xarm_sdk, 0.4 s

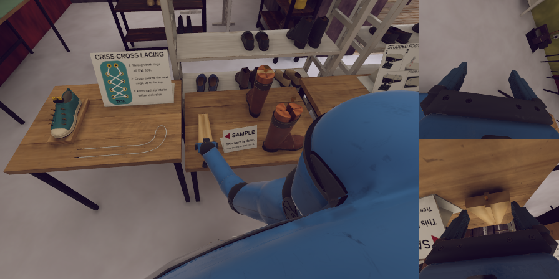R 619 -339 53, 58 -29 -77, 45 89 0, 94. L 200 646 268, 15 55 -82, 90 27 35, 94. Base. Head -32 54. Camera 92 -38 954, 50 -31 -81, -52 -85 0
right.set_servo_cartesian([619.5, -338.9, 53.1, 179.9, 40.0, 153.3])
right.set_gripper_position(850)
left.set_servo_cartesian([199.6, 645.9, 268.5, 156.9, -27.2, 117.7])
left.set_gripper_position(850)
base.move(0.0, 0.0, 0.0)
head.move(-31.6, 54.4)

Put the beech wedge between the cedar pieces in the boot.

right.set_servo_cartesian([619.5, -338.5, 42.4, 179.9, 40.0, 153.3])
right.set_gripper_position(488)
left.set_servo_cartesian([199.5, 645.9, 268.5, 156.9, -27.2, 117.8])
base.move(0.1, -0.2, 0.0)
